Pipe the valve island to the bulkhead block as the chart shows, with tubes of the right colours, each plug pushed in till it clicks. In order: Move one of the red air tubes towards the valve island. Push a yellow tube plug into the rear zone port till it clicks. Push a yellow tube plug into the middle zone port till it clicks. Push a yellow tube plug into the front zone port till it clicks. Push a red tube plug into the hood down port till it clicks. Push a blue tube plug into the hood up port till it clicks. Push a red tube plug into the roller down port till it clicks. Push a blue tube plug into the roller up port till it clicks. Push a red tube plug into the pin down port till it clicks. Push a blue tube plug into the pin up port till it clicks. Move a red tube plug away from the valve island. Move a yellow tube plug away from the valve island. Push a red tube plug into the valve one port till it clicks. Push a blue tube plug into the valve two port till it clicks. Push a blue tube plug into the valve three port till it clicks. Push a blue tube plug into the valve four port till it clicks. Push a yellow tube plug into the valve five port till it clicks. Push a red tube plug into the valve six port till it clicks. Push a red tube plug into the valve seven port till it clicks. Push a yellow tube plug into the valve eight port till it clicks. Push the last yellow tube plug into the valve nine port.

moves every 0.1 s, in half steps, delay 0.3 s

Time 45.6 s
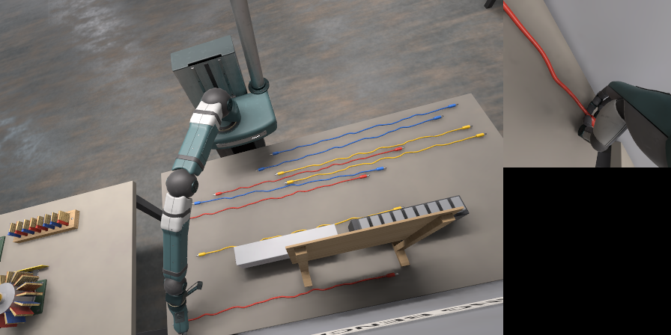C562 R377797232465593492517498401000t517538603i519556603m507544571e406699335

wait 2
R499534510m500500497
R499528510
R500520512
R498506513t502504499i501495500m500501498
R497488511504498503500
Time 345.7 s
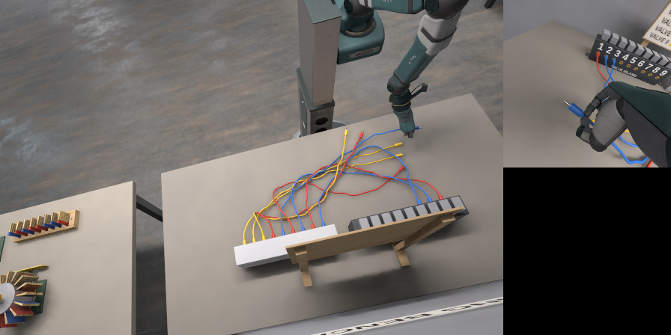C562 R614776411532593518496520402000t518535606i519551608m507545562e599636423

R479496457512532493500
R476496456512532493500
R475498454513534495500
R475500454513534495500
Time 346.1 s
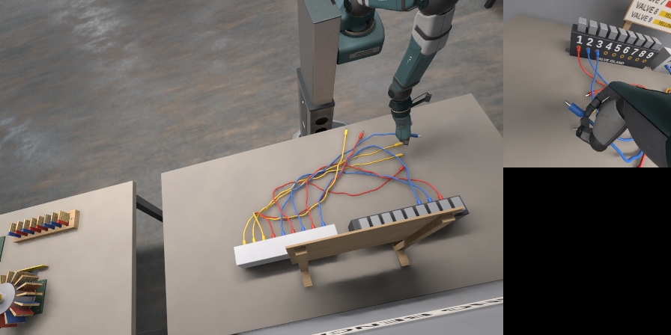C562 R610774402541589518474531408000t518535606i519551608m507545562e593632423

R475500454513532495500
R473500455511532494500
R473502455511534494500t500508496i502492495
R475504454513534495500
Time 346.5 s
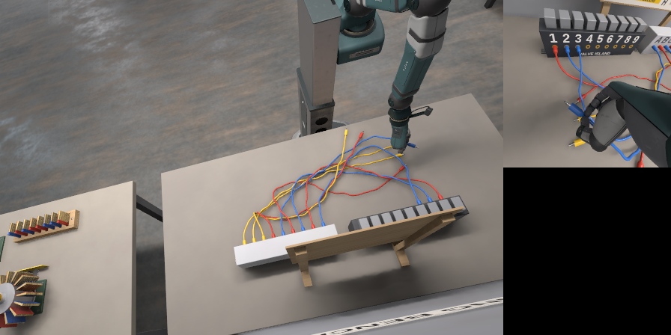C562 R606774393549586516454541421000t518535606i519551608m507545562e588631421

R475504454513532495500i501493496
R476506456511532496500t500509496i502492495
R476508456511534496500t500510495i502490494
R478510455511534496500t500509496i502491495
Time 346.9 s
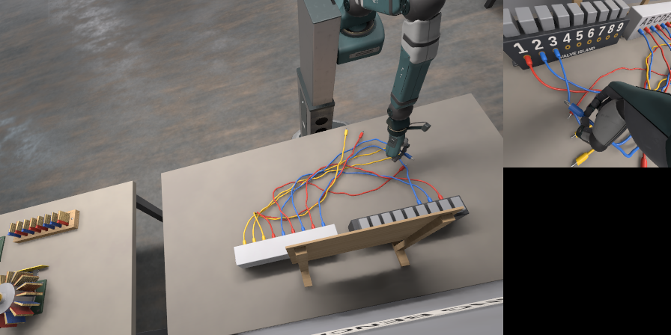C562 R601774383556582510438549439000t518535606i519551608m507545562e583632419

R479514454511532496500t500510495i502490494
R482518455511532496500t501512494i503489493
R487524452512534498500t501514493i503488491
R491532446512534498500t501515492i503486490
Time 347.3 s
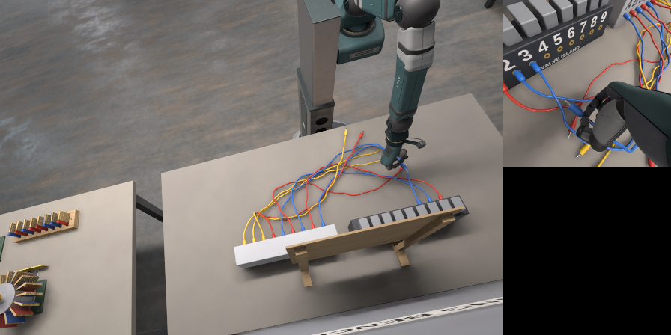C562 R597776373560580503427556461000t518535607i519551608m507545562e580635416

R495534441508526498500t501516491
R503526439504512500500
R509516445
R509508454
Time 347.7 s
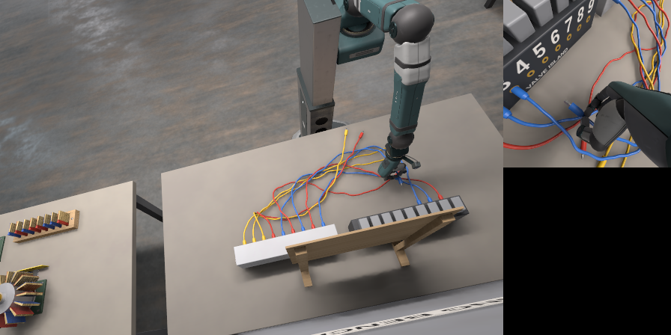C562 R595782362562579495422560485000t518535607i519551608m507545562e578644412

R506504465
R504502475t501512494i502489493
R503502485t500507496i501492495
hold
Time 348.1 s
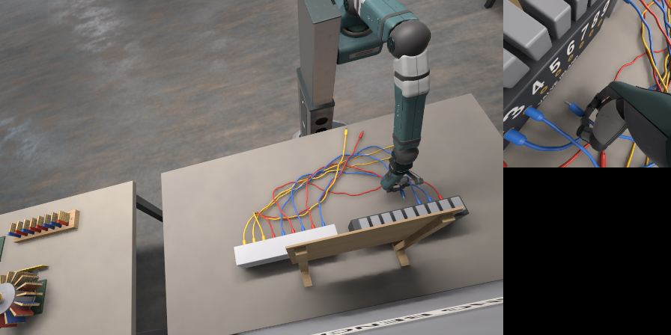C562 R597785351562579495422561488000t518536607i519551608m507545562e578653409

R499500498
R500498500i498493495
hold
hold
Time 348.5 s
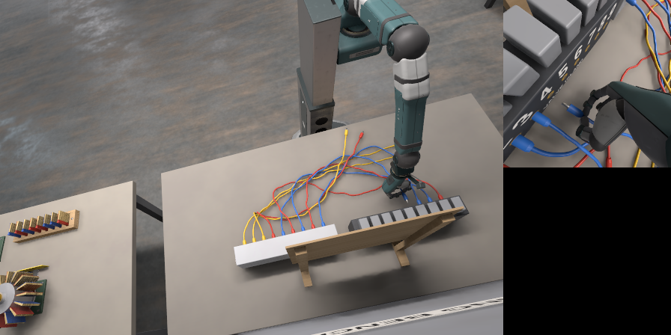C562 R597786348562579495422561487000t519535607i523551608m507545562e579655408

Ri496494496
hold
hold
hold
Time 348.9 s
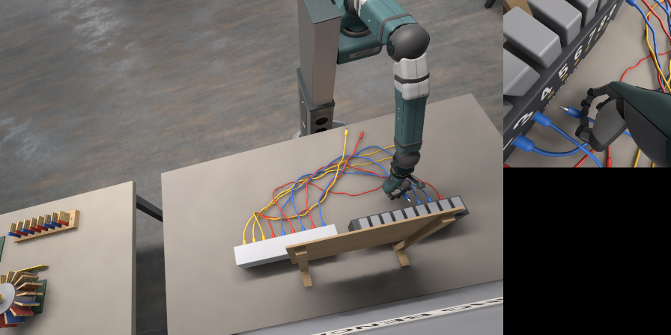C562 R597786348562579495422561487000t519534607i524550608m507545562e579655408

hold
R500500496500502500500
R502500492503506501500
R502500487504508500500
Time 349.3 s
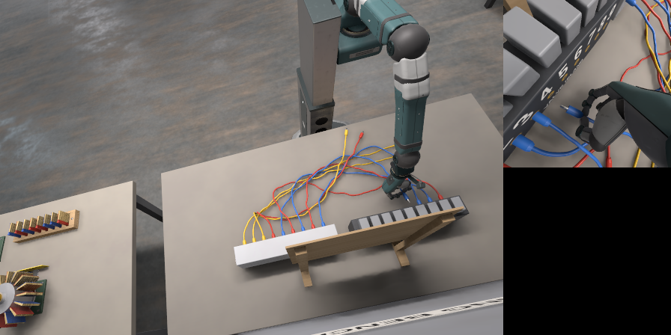C562 R597786348562579495422561487000t519535607i523550608m507545562e579655408

R505500484507510501500
R503500485507510501500
R504500486505508502500
R503500489504506500500
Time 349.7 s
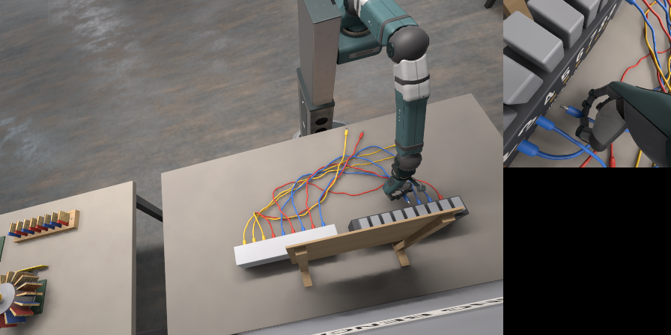C562 R597786346561579494421561492000t519535607i523550608m507545562e579657408

R502500492503504501500
R502500492
R502500492500502500500
R502500492
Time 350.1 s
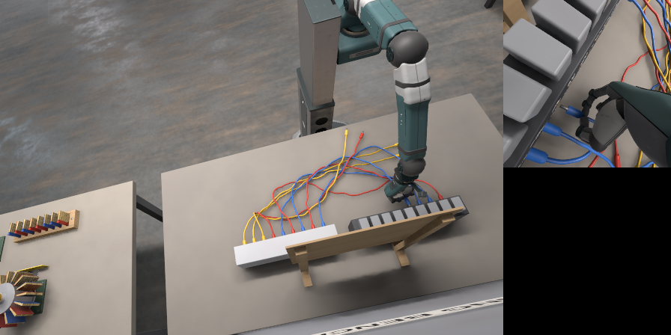C562 R598786343561579494421561499000t519535607i523550608m507545562e579660407

R501500493
R500500491
R501498490t499509496i497493495
R502498492t500511495i498492494
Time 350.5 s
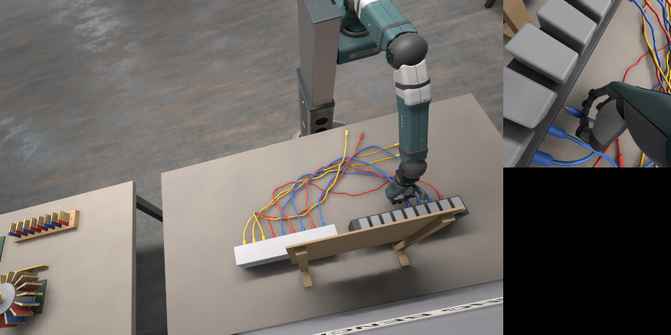C562 R599786342561579493421561501000t519535607i523550608m507545562e579661407

Rt500512494i498491493
Rt501514493i500489492
Rt501515492i502487491
Rt502518490i504484488
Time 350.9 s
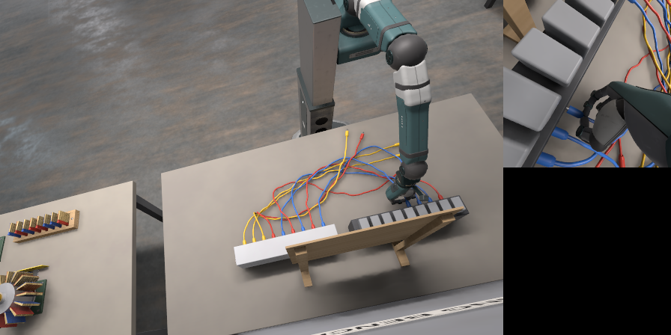C562 R599786340561579493421561500000t518535607i520551608m507545562e579662407

R501502493496500500500t502520488i504482486
R502502487492500498500t502521487
R503500485i504481485
R504496482
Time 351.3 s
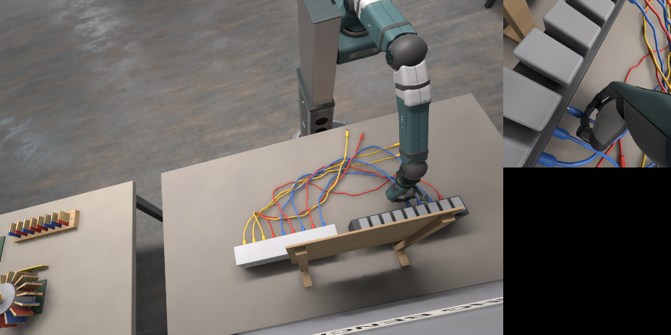C562 R599786340561579493421561500000t518535607i519551608m507545562e579662407

R504498477
R504498475
R504496475
R504496475
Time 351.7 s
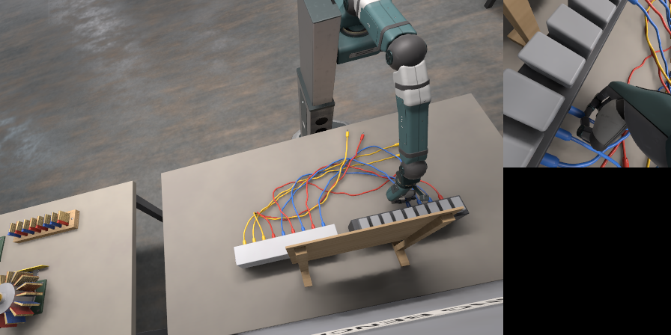C562 R599786339561578491421561498000t518536607i519551608m507545562e579663407

R504496475
hold
R503498485
R501498493
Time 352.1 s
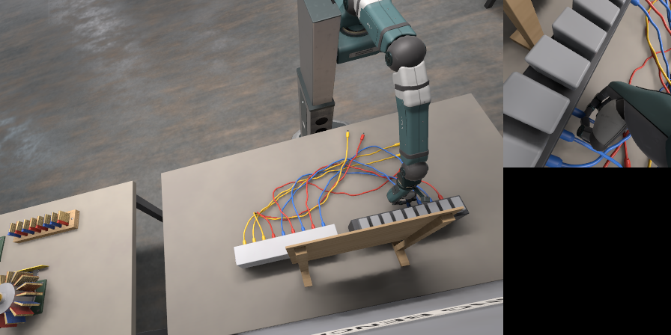C562 R599786338561578491421561498000t518536607i519551608m507545562e579664407

R498500501500500500500
R498502508
hold
R500502504
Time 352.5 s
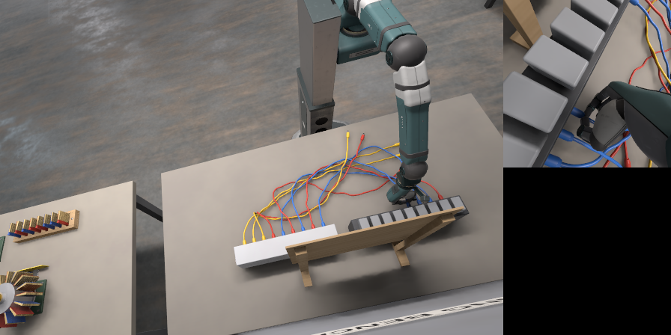C562 R599786338561578490421562498000t518536607i519551608m507545562e579663407

hold
hold
hold
Rt502515491i503488490m500499503
Rt500505497i500500497m500499506
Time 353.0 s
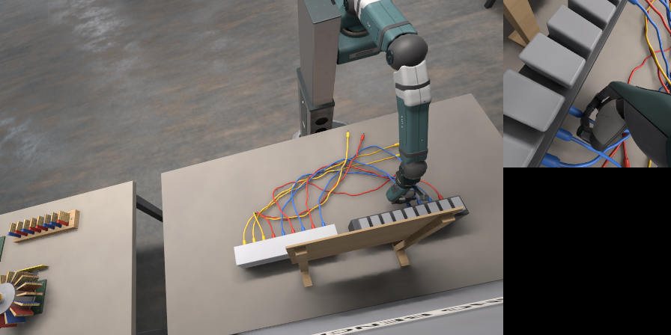C562 R599786339561578490421562498000t518536607i519551608m507545562e579662407

Rt500497499i499510499m500499510
Rt500496500i499511500m500499505
Rt500495501i499510501
Ri499504501m499500502
Rt500499500i499500500m499500504
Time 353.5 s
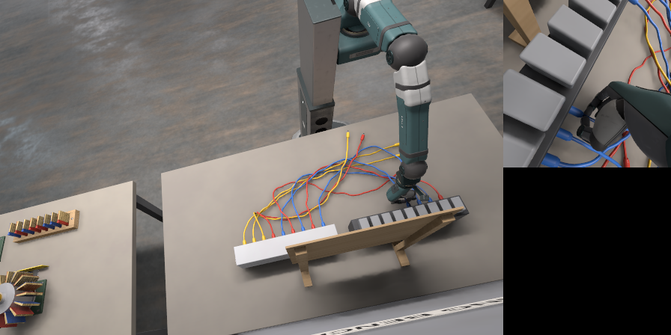C562 R599786339561578490421562498000t518536606i519554607m507544568e579662407

R498498501i500498500
R492488502500502500500m500500502
R486474503t500501500i500499500
R481456508500502500500
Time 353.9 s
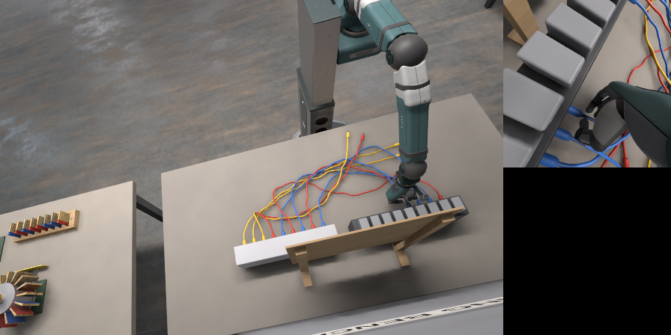C562 R599786339561578490421562498007t518531607i518563608m506543572e579662407

R483440514
R493422524498496501500
R505414538496488500500
R522428561496480500500
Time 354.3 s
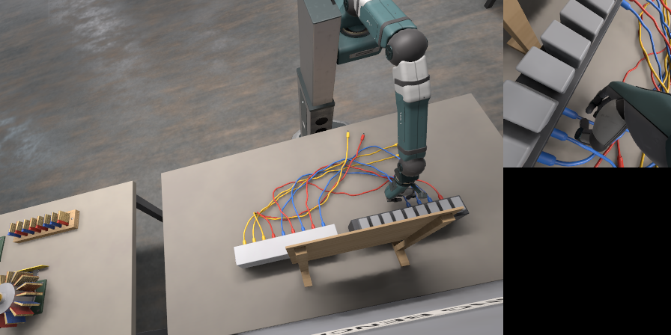C562 R596781340561578489421562499006t518532606i518562608m506543574e578657408

R538452582496476502500
R545472591496474502500
R547486595496472502500
R547494598496470502500
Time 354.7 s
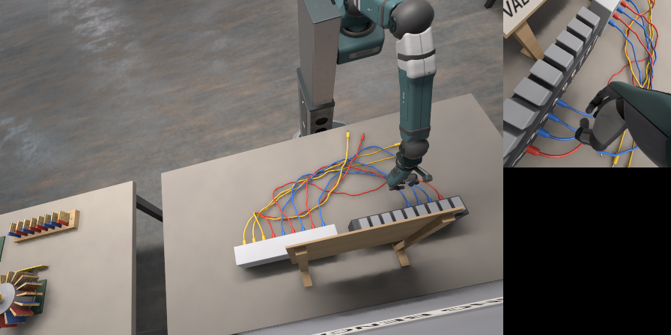C562 R597764348562578491421561491005t518532606i518562608m506543574e578638415

R547496595496470500500
R548498597496468500500
R548498597496468500500
R548496597496466500500
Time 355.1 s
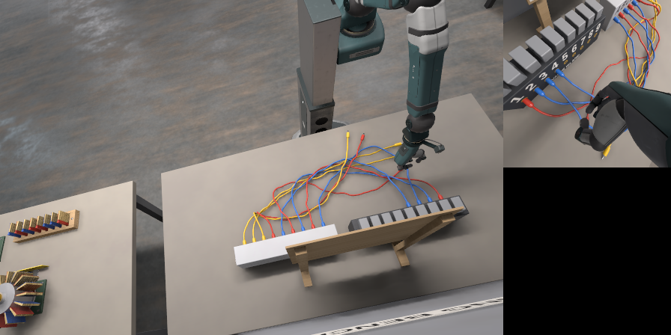C562 R607761369562578501425560473005t518532606i518562608m506543574e583627423

R550494596494464501500
R547494595496464500500
R547494595496464500500
R548494592496464500500
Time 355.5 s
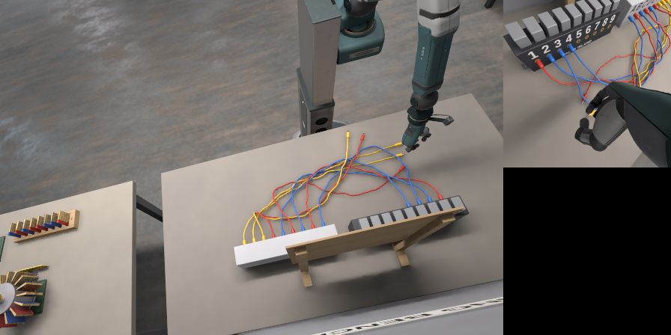C562 R616760390560579513433558453005t518532606i518562608m506543574e590620430

R547496590496464500500
R544494585495464498500
R543494583495462498500
R543494583496462500500
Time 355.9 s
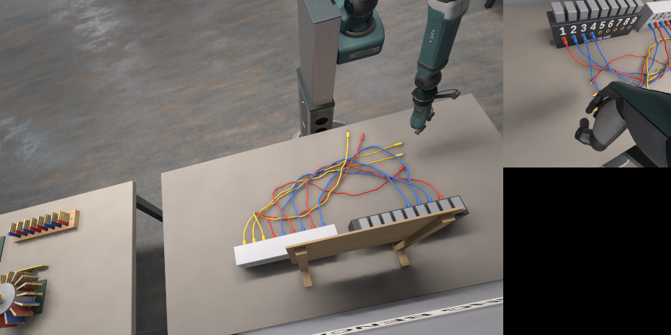C562 R626759410554580525448555435005t518532606i518562608m506543574e597616438

R542492582496462500500
R541492580495464498500
R540494576495466498500
R534496566497470499500
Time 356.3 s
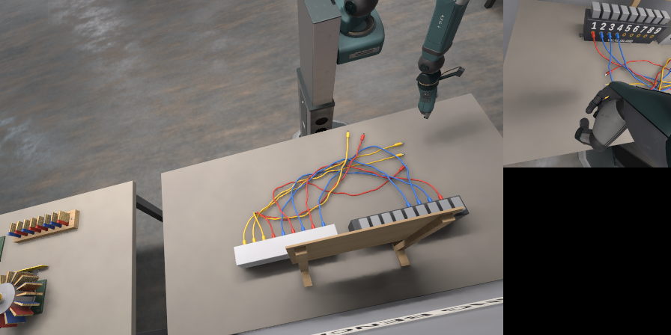C562 R634758428546581536469552421005t518532606i518562608m506543574e604614447

R527496554497476499500
R521496539497482499500
R514498526499488498500
R508498514
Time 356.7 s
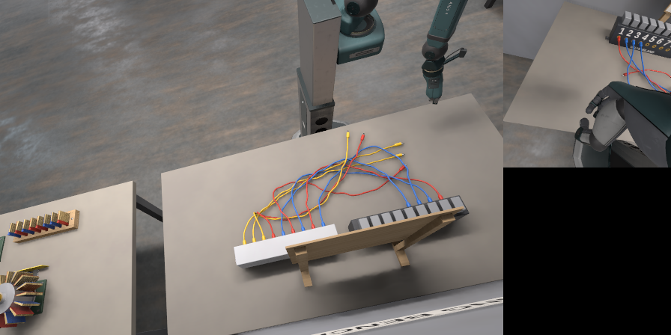C562 R641756443536583543490549414005t518532606i518562608m506543574e610613455

hold
R501500502500500500500
hold
hold
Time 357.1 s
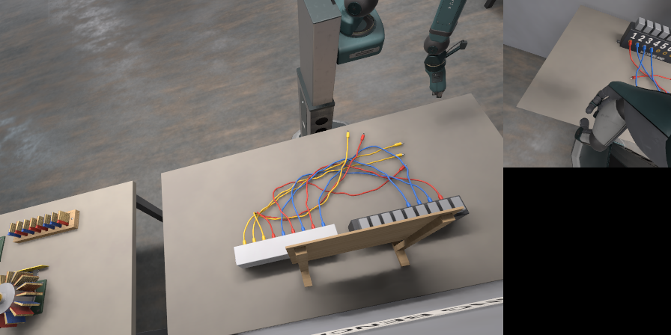C562 R644756449533583545499548412005t518532606i518562608m506543574e612612459

B496500499
B490500497
B483500494
B476500492
B469500490
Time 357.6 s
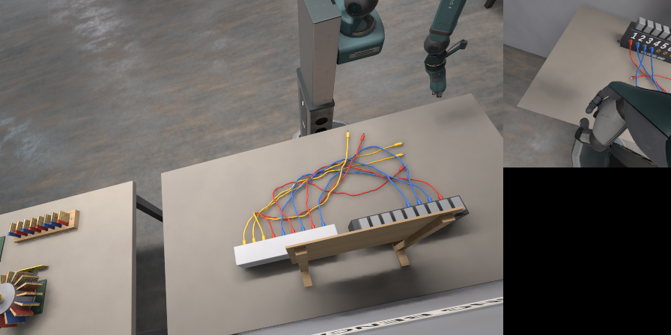C562 R644756449532583545499548412005t518532606i518562608m506543574e612612459

B463500488
B457501485
B451501483
B446501483
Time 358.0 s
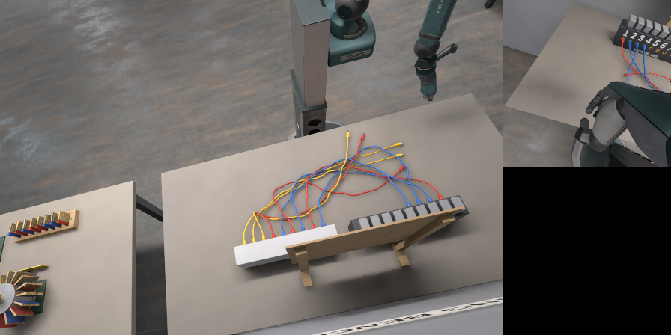C562 R633756446533583545497548413005t518532606i518562608m506543574e601612456

B441501482
B438501480
B434501479
B430501478
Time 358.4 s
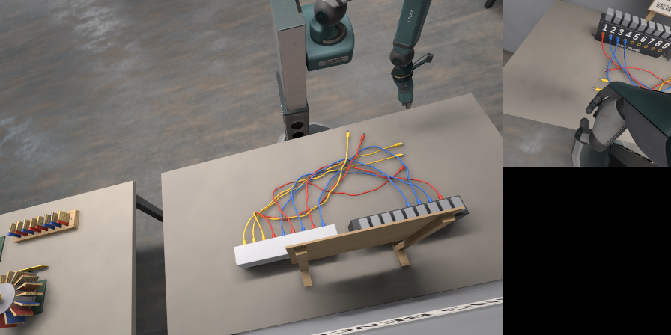C562 R611756438536583543493548413005t518532606i518562608m506543574e579612450

B428502477
B427502476
B427502477
B427502478
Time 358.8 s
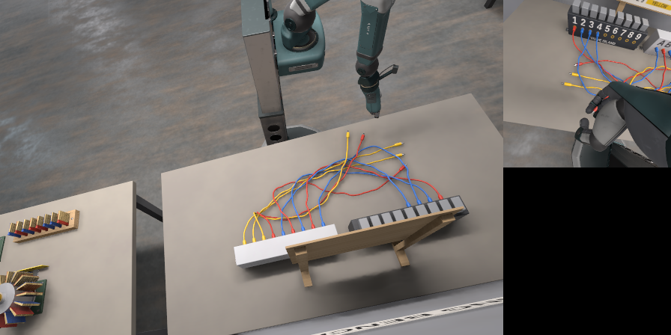C562 R580756431538583541487548413005t518532606i518562608m506543574e549612445

B427502478
B428501479
B430501479
B434501478
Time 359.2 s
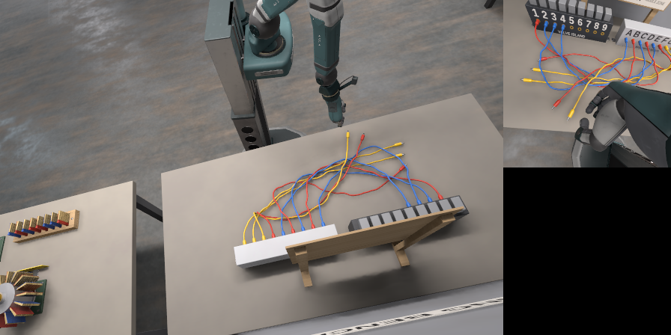C562 R544756425541583538481548415005t518532606i518562608m506543574e515612441

B437502478
B441501481
B446501484
B450501485
